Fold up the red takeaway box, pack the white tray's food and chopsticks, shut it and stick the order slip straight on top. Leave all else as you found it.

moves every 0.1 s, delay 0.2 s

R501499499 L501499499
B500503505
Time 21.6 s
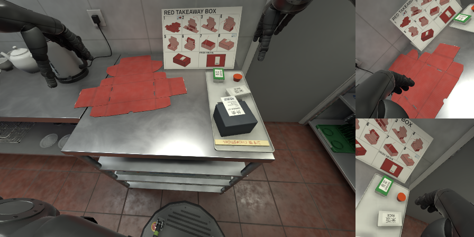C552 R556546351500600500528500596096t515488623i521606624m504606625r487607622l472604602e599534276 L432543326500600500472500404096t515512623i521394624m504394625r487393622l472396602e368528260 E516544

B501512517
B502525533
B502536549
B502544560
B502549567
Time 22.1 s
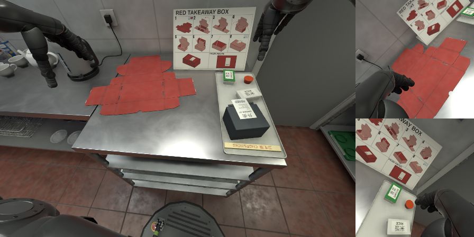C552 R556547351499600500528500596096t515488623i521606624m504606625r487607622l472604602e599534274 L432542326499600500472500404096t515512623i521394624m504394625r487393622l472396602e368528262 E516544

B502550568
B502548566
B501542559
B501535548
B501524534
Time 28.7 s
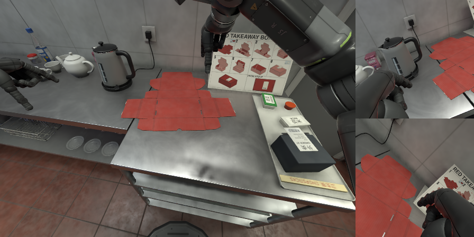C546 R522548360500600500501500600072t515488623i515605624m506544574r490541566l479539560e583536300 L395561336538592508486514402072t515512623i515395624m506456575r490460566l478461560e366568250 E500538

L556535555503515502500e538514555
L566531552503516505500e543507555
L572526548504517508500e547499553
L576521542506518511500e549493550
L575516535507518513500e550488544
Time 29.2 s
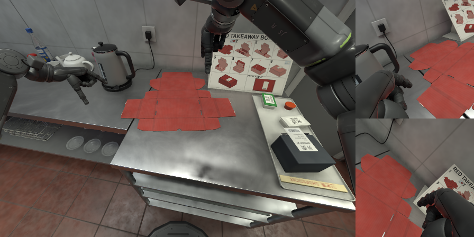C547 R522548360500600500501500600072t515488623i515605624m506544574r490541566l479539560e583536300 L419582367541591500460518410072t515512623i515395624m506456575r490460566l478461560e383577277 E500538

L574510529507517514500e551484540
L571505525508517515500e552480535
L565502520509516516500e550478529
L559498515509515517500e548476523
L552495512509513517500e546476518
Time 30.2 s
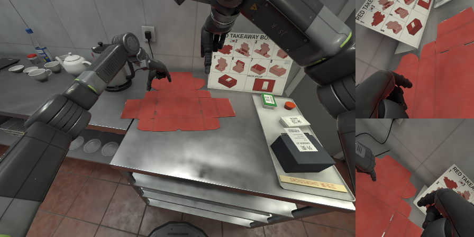C547 R521548360500600500501500600072t515488623i515605624m506544574r490541566l479539560e582535299 L478589392494599512414501448072t515512623i515395624m506456575r490460566l478461560e429559306 E500538

L512494501504504506500
L507495500502502503500
hold
hold
hold
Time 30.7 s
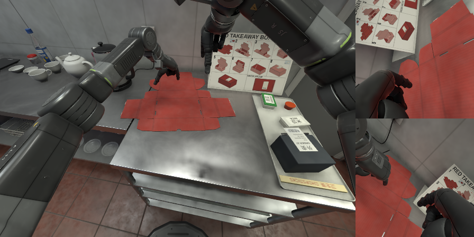C547 R521548360500600500501500600072t515488623i515605624m506544574r490541566l479539560e582535299 L486586394482596521411493456072t515512623i515395624m506456575r490460566l478461560e439553308 E500538

hold
hold
L499498497
hold
L499498497
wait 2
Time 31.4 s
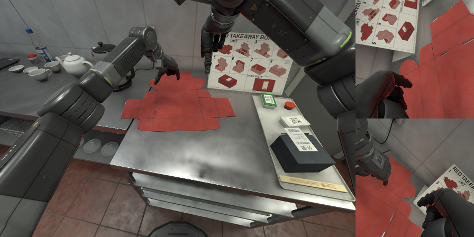C547 R521548360500600500501500600072t515488623i515605624m506544574r490541566l479539560e582536299 L486585393482596522411493456072t515512623i515395624m506456575r490460566l478461560e438553308 E500538

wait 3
R498499499500500501500
R495500499500499504500
R492502498500499506500e502503500
R490503498500499509500e505503499
R486503498500498512500e507503498
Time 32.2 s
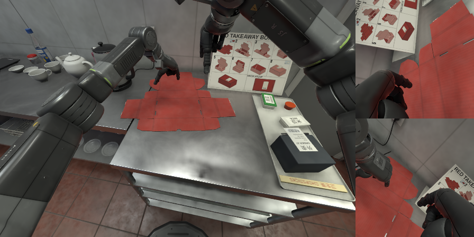C547 R520549360497600500501501600072t515488623i515605624m506544574r490541566l479539560e582536300 L486585393482596521411493456072t515512623i515395624m506456575r490460566l478461560e438553308 E500538

R483503497499498515500e506505499
R480503495498498517500e508507498
R478502494497498520500e510508497
R476501492496498523500e511510497
R475498490494499526500e511510497
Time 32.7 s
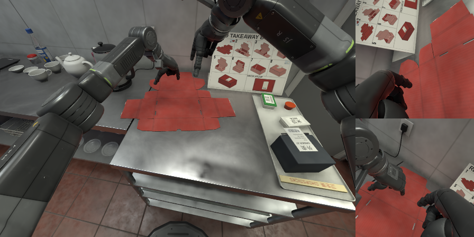C547 R511550359474596497497502600072t515488623i515605624m506544574r490541566l479539560e586538299 L486585393482596521411493456072t515512623i515395624m506456575r490460566l478461560e438553308 E500538

R475494488492500528500e512511496
R475490486490500531500e513511495
R476486484488501533500e514512494
R479482484486502535500e516514493
R483477485483503538500e515513493
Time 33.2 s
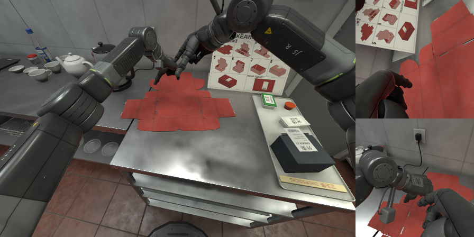C546 R497548353433573486493512599072t515488623i515605624m506544574r490541566l479539560e592543297 L486585393482596521411493456072t515512623i515395624m506456575r490460566l478461560e438553308 E500538

R488473486481503540500e517514491
R495468488478504541500e517513490
R502465491475505542500e516514490
R510463497472505543500e516513489
R517462502468505546500e515513489
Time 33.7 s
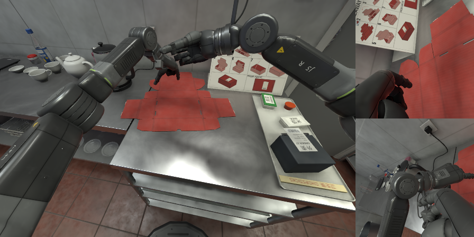C547 R490533346403509478483536592072t515488623i515605624m506544574r490541566l479539560e600548292 L486585393482596521411493456072t515512623i515395624m506456575r490460566l478461560e438553308 E500538

R524464509463506548500e513512490
R529467516458505549500e509511493
R531473524453503552500
R528482530449500552500
R520493533448498550500
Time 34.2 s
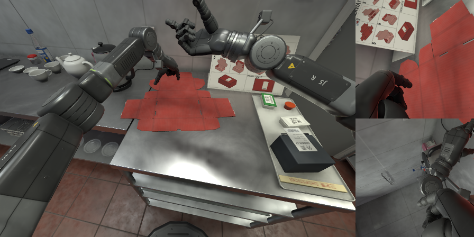C546 R500514351423436503454558567072t515488623i515605624m506544574r490541566l479539560e607553287 L486586393482596521411493456072t515512623i515395624m506456575r490460566l478461560e438553308 E500538

R511503532447496548500
R501513530447494546500
R493520526448494544500e481495514
R486527522449495543500e478492515
R482535516448497542500e478490514
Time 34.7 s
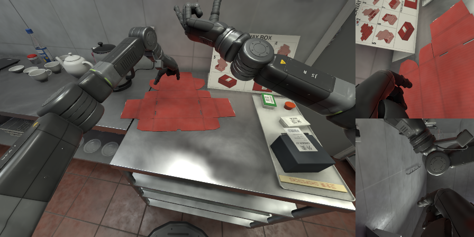C547 R512513371491436577405529513072t515488623i515605624m506544574r490541566l479539560e604552290 L486585393482596521411493456072t515512623i515395624m506456575r490460566l478461560e438553308 E500538

R480542509448501541500e478491513
R482546501449505539500e480492511
R484549494452509537500e481495510
R489550489455512533500e484498508
R492548484458515530500e486499507
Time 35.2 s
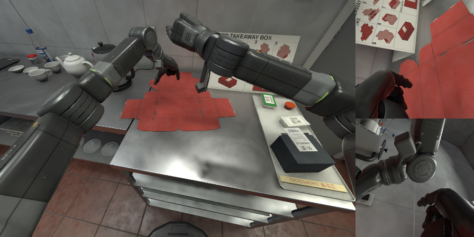C546 R504536378510521597407466517072t515488623i515605624m506544574r490541566l479539560e594548296 L486585393482596521411493456072t515512623i515395624m506456575r490460566l478461560e438553308 E500538

R495545480461518526500e488500506
R497543477464519523500e489502505
R500539476468520519500e490503504
R502535475472521515500e491504504
R503532474475521512500e491504504
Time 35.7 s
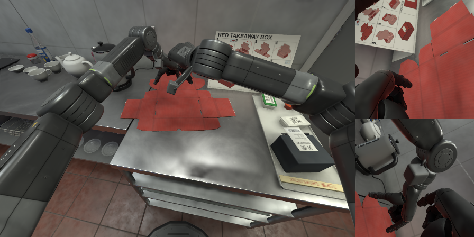C547 R501563368507581558441457568072t515488623i515605624m506544574r490541566l479539560e587548299 L486585393482596521411493456072t515512623i515395624m506456575r490460566l478461560e438553308 E500538

R504528475477520510500e493504503
R504524476480519508500e493503503
R505520477483517506500e495504502
R505516479486515504500e494504502
R504512482488513502500e494503502
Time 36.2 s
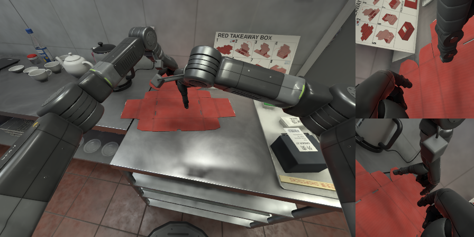C547 R503578354502598520476481595072t515488623i515605624m506544574r490541566l479539560e584550301 L486585393482596521411493456072t515512623i515395624m506456575r490460566l478461560e438553308 E500538

R503510485490511501500e495502502
R503508488492509501500
R503505491495507501500
R502503494497504500500
hold
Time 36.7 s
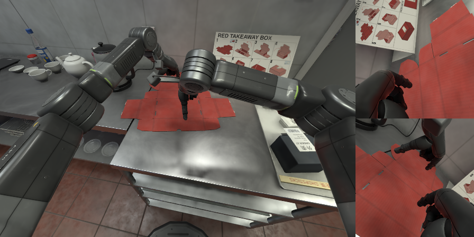C546 R505585346500600502496498600072t515488623i515605624m506544574r490541566l479539560e582551301 L486586393482596521411493456072t515512623i515395624m506456575r490460566l478461560e438553308 E500538

hold
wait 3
R500497498
hold
hold
hold
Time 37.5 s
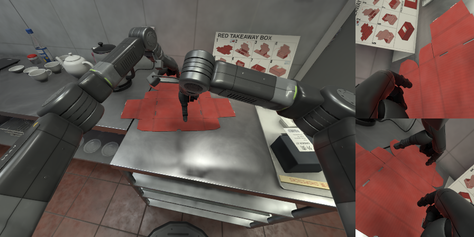C546 R505585345500600500498500600072t515488623i515605624m506544574r490541566l479539560e581552302 L486586393482596521411493456072t515512623i515395624m506456575r490460566l478461560e438553308 E500538

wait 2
R500506499t500505502i500489502 L500525499
R500513499t500511502i500483500 L500551499501500500500
R499519499t500511501i500485496 L500569499
R499518499t500511500i500489489 L500562499
R500518498t500509495i501489484 L500545498
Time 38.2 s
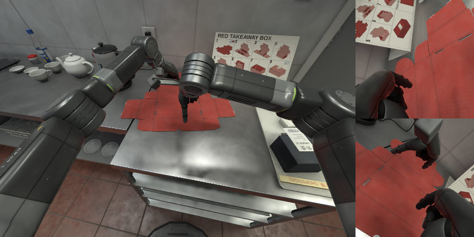C546 R505587345500600500498500600066t515491624i515598625m506544574r490541566l479539560e582553302 L486592394482596522411493456072t515512623i515395624m506456575r490460566l478461560e437559308 E500538

R500517498t500510489i500496493 L500525498
R500517498t501511483i501497494 L500513498
R500517499t500507490i500500499e501507499 L500512498
R500518500t499505502i501493496m500500499r500500499l500500499 L499516499
R500518501t499499501i500499498m500499500r500500501l501500500 L499519499i502500500
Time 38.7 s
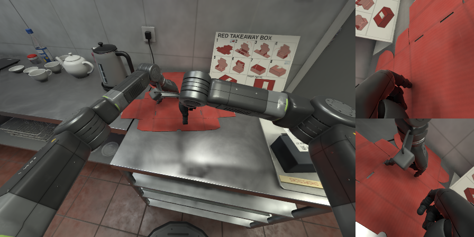C546 R505597345500600500498500600035t516512614i516580611m506544574r490541566l479539560e582558301 L487615394482596523411494456072t515512623i514395624m506456575r490460566l478461560e437570306 E500538

R500517501t500501499i500499500r500500501 L499519500i503500501
R500515501t501509493i501495498m500500497r500500498l500500498 Li505501501
R500513501t501502495i500501500m500501500r500499500l500500501 Li506502501
R501511502t500499497r500500501l500500501
R501511502m500500502 L498517499i507502502
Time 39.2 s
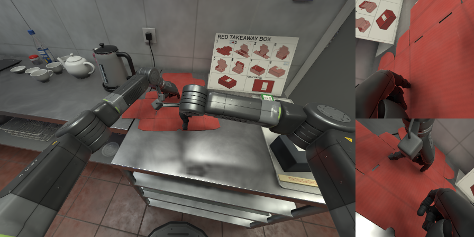C546 R505606346500600500498500600027t516517610i516575608m506543574r490540566l479539559e583563302 L487616395486596525410498456073t515513623i512394623m506456575r490460566l478461560e437572307 E500538

R501510502 Lt501498501i508502502
R500510501
R500511501 Li508502501
R500511501 Lt501497501i509501501
R501510501 Lt501496501
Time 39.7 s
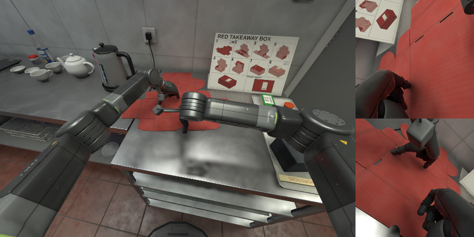C546 R505611346500600500498500600029t516517607i516577608m506544574r490540566l479539560e583566302 L487616395486596526410499456074t515514622i513394623m506456575r490460566l478461560e437572307 E500538

R501506501
Lt500495502i509501501
R500500501
Lt500494502
Li509501501
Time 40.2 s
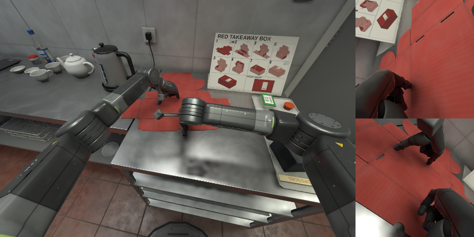C546 R505615346500600500498500600029t516517607i516577608m506544575r490540566l479539560e583568301 L487616396486596526411499455074t515514622i514395624m506456575r490460566l478461560e437572307 E500538

Lt500494502
Li509501501
R501500502 Lt500494502
R501500503 Lt500494502i509501501
hold
Lt499494502
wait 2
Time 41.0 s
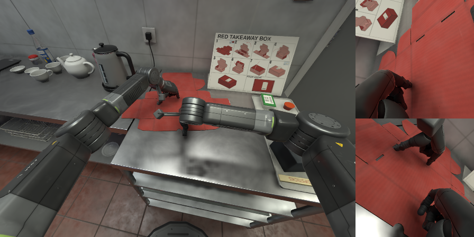C546 R505615347500600500498500600029t516517607i516577608m506544575r490540566l479539560e583568301 L487616396486596525411499455073t516513623i515394624m506456575r490460566l478461560e437572307 E500538

Ri504494503 Lt499494502
hold
Ri504489496 Lt500494502
Ri503489496 Li509502502
Ri502489495
Ri501490494
Ri500491494 Li509504502
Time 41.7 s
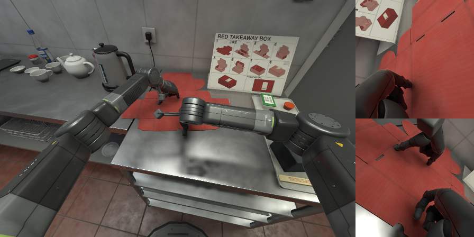C546 R505615347500600500498500600023t516517607i521566606m506544575r490540566l479539560e583568301 L487616396486596525411499455072t515512623i515394623m506456575r490460566l478461560e437572307 E500538

R501501501i499491493 Lt500496501
Ri499492493 Li509505502
Ri499493492
Ri499493492 Lt500496501
Ri499494492 Li508506503
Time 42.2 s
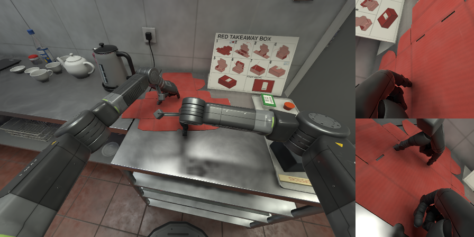C546 R505615347500600500498500600015t516517607i521549595m506544575r490540566l479539560e583568301 L487616396486596525411499455072t515511623i515393623m506456575r490460566l478461560e437572307 E500538

Ri499495492
Ri500495492
R500501501i500496492
R500506503i500497492 Li508506502
R501511504i499497493e499502500
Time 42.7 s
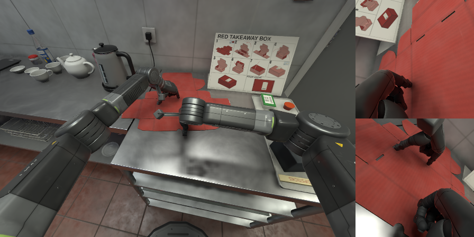C546 R505615346500600500498500600010t516517607i520540582m506544575r490540566l479539560e583568301 L487616396486596525411499455072t515512623i515394623m506456575r490460566l478461560e437572307 E500538

R501515505i499497494e500504500 Lt501496501i508507503
R501514506e499505500 Le508498501
R501510508i500499498e498504500
R501504511 Lt501496501
R501504513 Li508507503
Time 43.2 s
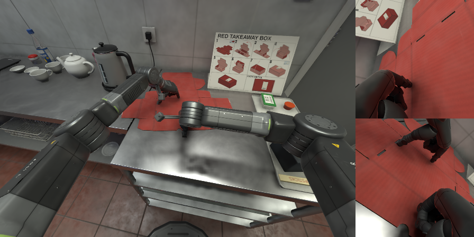C546 R505620348500600500498500600008t516517607i519536572m506544575r490540566l479539560e582570301 L487616396486596526411499455072t515512623i515394623m506456575r490460566l478461560e436572307 E500538

R501504513
R501504510 Lt502496501
Li508508503
R502502506
R502500506
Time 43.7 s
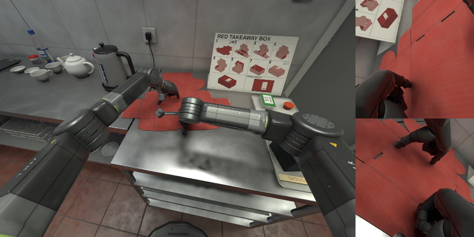C546 R505620352500600500498500600011t515514608i520536572m506544575r490540566l479539560e581570302 L487616396486596526411499455072t514512623i515394623m506456575r490460566l478461560e436571307 E500538

R501496506 Lt503497500
R501492506
R501487507 Lt503496501i508509504
R501483509
R501481511 Lt504495502i509510504
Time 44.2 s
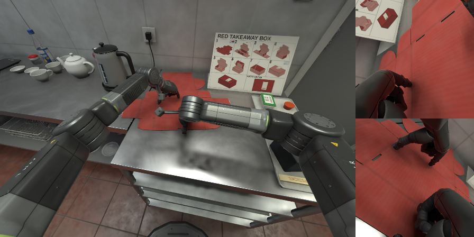C546 R505619352500600500498500600012t516513609i520536572m506544575r490540566l479539560e581569302 L487616396486596526411499455072t514512622i515393623m506456575r490460566l478461560e436571307 E500538

R500480514
R500481516
R500484517 Lt504495501
R500489513 Lt504496501
R501495507
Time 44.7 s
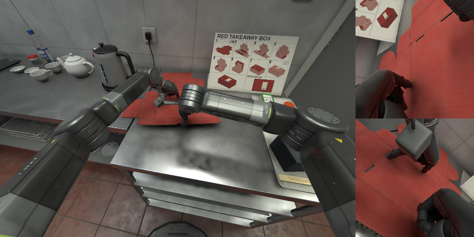C546 R505611355500600500498500600015t516510610i520536572m506544575r490540566l479539560e580565303 L487616396485596526411498454072t514512623i515394623m506456575r490460566l478461560e436571307 E500538

R501504496e504499499
R501509487e507502497 Li509510504
R501514481502501500500e508507496 Lt504497501
R501517480504500500500e508511495
R501522486509500500500e508515495
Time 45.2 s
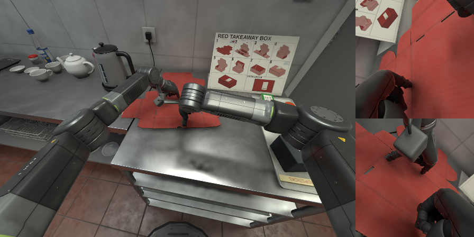C546 R505610353500600500498500600009t516516607i520536572m506544575r490540566l479539560e581564302 L487616396485596525411498455071t515512623i515394624m506456575r490460566l478461560e437571307 E500538

R501523493511500501500e506516495
R500517497508500501500
R500507499504500500500 Li508510504
hold
hold
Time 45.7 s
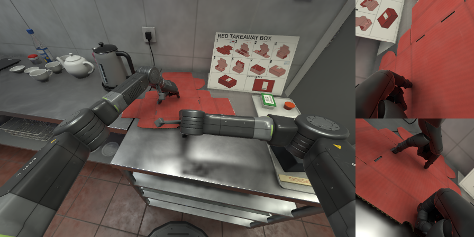C546 R505619348499599514499486599008t516516607i520536572m506544575r490540566l479539560e584570300 L487616396486596526411499455071t516512623i516394624m506456575r490460566l478461560e436571307 E500538

hold
Lt503497500
hold
Lt504497500
Lt504496501
Lt504497501
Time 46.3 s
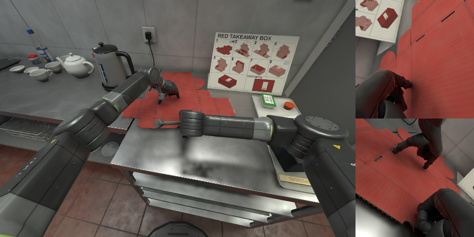C546 R505619348500599514499486599008t516517607i520536572m506544575r490540566l479539560e584570300 L487616396485596526411499455071t515511622i515395624m506456575r490460566l478461560e436571307 E500538

Lt505497501
Lt504496501
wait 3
Lt503496500
Li507509503
hold
Lt503497501
R501500502
R501500506502500500500
R501499511504500500500 Li508507502
R500500513505500500500 Li508506502
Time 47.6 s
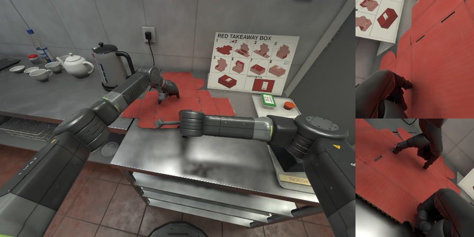C546 R505619348500599514498486599008t516517607i520536572m506544575r490540566l479539560e583570300 L487616396486596526411499455071t515512622i515396624m506456575r490460566l478461560e437571307 E500538

R499496514504500500500 Li508505502
R499485515
R499475519500499501500 Li509504502
R499470521499497501500 Li509503501
R499471525499494500500e499480504 Li509502501
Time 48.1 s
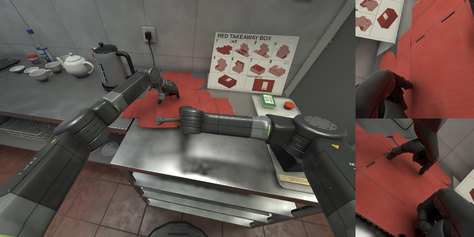C546 R505617355500598520499480598009t516516607i520536572m506544575r490540566l479539560e583570300 L487616396485596525411498455070t515511622i515396624m506456575r490460566l478461560e437571307 E500538

R501476530500491500500e501482503 Li509502501
R503483535500489500500e502487501
R507492537500488500500e502494500 Li509501501
R508499538500489500500e500497500 Li509501500
R508507536500493501500
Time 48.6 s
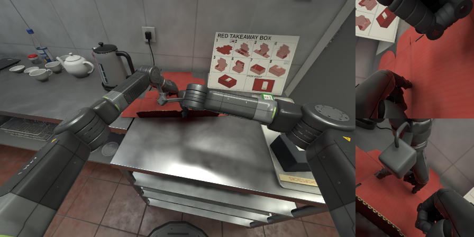C546 R505605365498598519489481598010t517515608i520536572m506544575r490540566l479539560e582562302 L487615396484596525411497455070t515510622i515395624m506456575r490460566l478461560e437570307 E500538

R505514533501496501500 Li509501500
R503522529
R501523523 Li509500500
R502519516
R502514508
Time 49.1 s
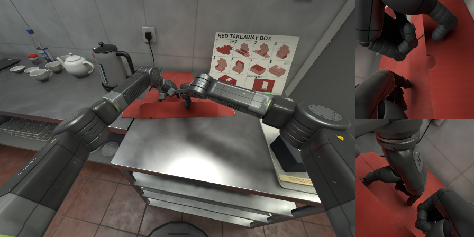C546 R507608383495598518476481595011t518514607i520536572m506544575r490540566l479539560e579564303 L487616396484596525411497455070t515510622i515394623m506456575r490460566l478461560e437571307 E500538

R502503500
R502494492502501500500
R501486483506501501500e519495494 Li510501500
R501483475510502502500e523497492
R500486471513504503500
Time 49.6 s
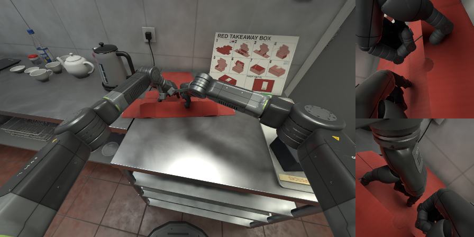C546 R507608383495598518476481595010t517515607i520536572m506544575r490540566l479539560e579564303 L487616396484596525411497455070t515509622i515393623m506456575r490460566l478461560e437570307 E500538

R499491471513506503500 Li508499500
R498496472510508502500
R499501474507508502500
R500505476504508501500
R501507481501507500500e499505499
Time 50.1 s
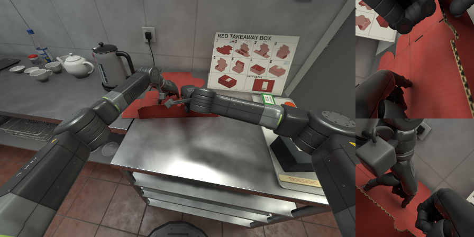C546 R507602371494593537485463591009t516516607i520536572m506544575r490540566l479539560e587566300 L487616396484596525411497455070t516510622i516393623m506456575r490460566l478461560e437570307 E500538

R500505489500504500500 Li507499499
hold
Li507498499
hold
hold
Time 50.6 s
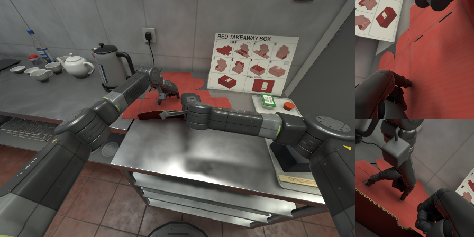C546 R507604363497591541493459591008t516516607i520536572m506544575r490540566l479539560e587569299 L487616396484596525411497455070t515510622i516393623m506456575r490460566l478461560e437570307 E500538

Li507498499
Li507498499
Li507498499
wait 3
R500490500 L499505496
R501481500 L500494494496502502500i507497499
R505479499499497499500 L506491484493508500500
R510483496498494499500 L512492472490514498500t498502501i504498499
R515489495498489499500 L516495464487519495500t497503500
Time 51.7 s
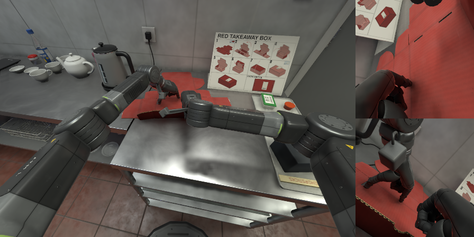C546 R507600363497591541493459591008t516516607i520536572m506544575r490540566l479539560e587567298 L487615394484596523411496455070t518509623i518392623m506456575r490460566l478461560e437570306 E500538

R519495495497486498500 L518498462486520494500i495499499
R522498495497485498500e531489483 L519500462485520493500i494500500
R522498495497485498500 L519501463486519494500
R522498495496485499500 L513503467490514495500
R520497495496484499500 L506505472i499500500
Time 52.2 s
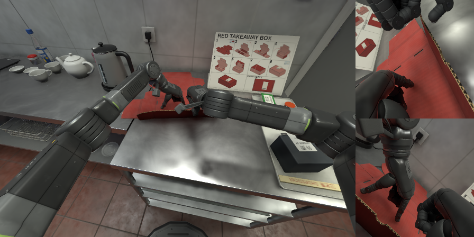C546 R514595361492593536475463590008t516516607i520536572m506544575r490540566l479539560e599562293 L495614378496600506401497484071t515512623i518395624m506456575r490460566l478461560e438571306 E500538

R520497495496484498500 L500505474498502499500
R520498496497484498500 L499502472e475513493
R521498496497485498500 L499500470
R521498496496485498500 L499500470
R521497496496485498500 L499500470
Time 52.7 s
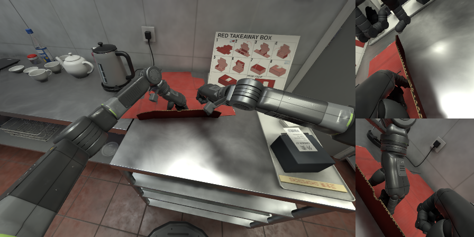C546 R525595358487595527451470582008t516516607i520536572m506544575r490540566l479539560e611556283 L498615363500600498400500497072t515512623i515394624m506456575r490460566l478461560e432577303 E500538

R521497496497485499500 L499500470
R520498495497484498500 L499500470
R519498496497485498500 L499500471
R516500499496486498500 L499500471499501500500
R514504504496488497500 L500500472499503500500
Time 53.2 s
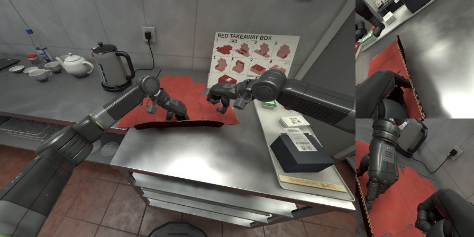C546 R535594357484597519433475570008t516516607i520536572m506544575r490540566l479539560e617553277 L498615350500600498400500497072t515512623i515394624m506456575r490460566l478461560e420583299 E500538

R508508510497491496500e490502512 L500500473499504500500
R504511516497494496500e485502517 L500500475500504500500t501500500
R502513519497495496500e482504519 L499500483
R503514520498495495500 L498499495
R503515520498496495500 L493498516503500500500
